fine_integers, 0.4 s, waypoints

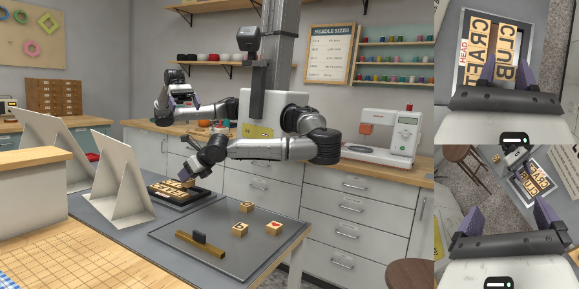R 471 -36 307, 11 77 -63, 98 -20 -8, 94. L 566 146 81, 20 -68 -70, -96 -28 0, 41. Base. Camera 1122 1004 409, -61 -77 -20, -79 61 6
47070,-3583,30668,-18910,-14758,-8224,9400,56592,14582,8052,20276,-15244,8438,4068,0,0,0

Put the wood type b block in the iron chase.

47069,-3577,30667,-18910,-14757,-8223,9400,56652,14512,6525,20278,-15248,8441,2968,-3,7,2
